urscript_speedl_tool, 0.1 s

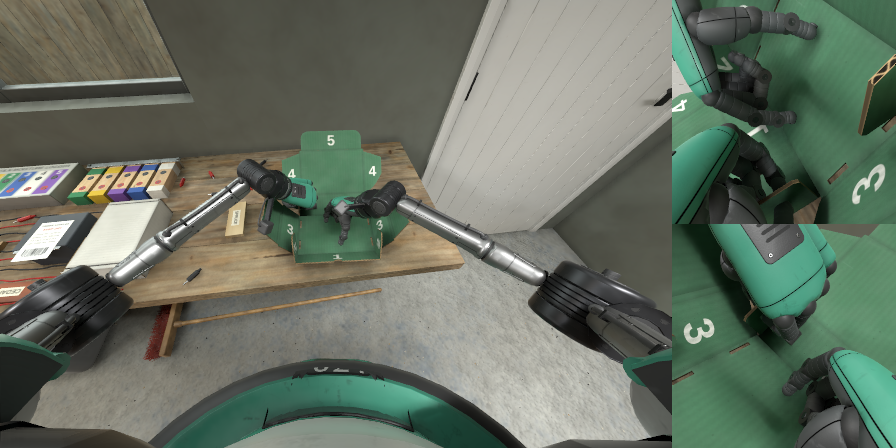R -8 517 387, -27 95 -15, -49 -1 87, 52, tips 17 -1 124, 16 88 126, 6 44 74, -10 40 66, -21 39 60. L -106 494 449, -23 85 47, -97 -20 -13, 0, tips 16 -37 107, 19 -50 108, 6 -45 67, -10 -40 59, -21 -40 54. Base. Head 1 50. Camera 533, 0 79 62, 100 0 0

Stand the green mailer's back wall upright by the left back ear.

speedl(in_tool([0.000, 0.000, 0.000, 0.00, 0.00, 0.00]), a=5) # right
rq_move(159) # right
set_thumb([0.000, 0.000, 0.000]) # right
set_index([-0.006, 0.010, -0.004]) # right
set_middle([0.000, 0.000, 0.000]) # right
set_ring([0.000, 0.000, 0.000]) # right
set_little([0.000, 0.000, 0.000]) # right
speedl(in_tool([0.067, -0.003, 0.017, 0.03, -0.06, -0.02]), a=5) # left
rq_move(255) # left
set_thumb([0.000, 0.000, 0.000]) # left
set_index([0.000, 0.000, 0.000]) # left
set_middle([0.000, -0.006, -0.014]) # left
set_ring([0.000, 0.000, 0.000]) # left
set_little([-0.002, -0.006, -0.012]) # left
set_base([0.000, 0.000, 0.00])
set_head([0.00, 0.00])
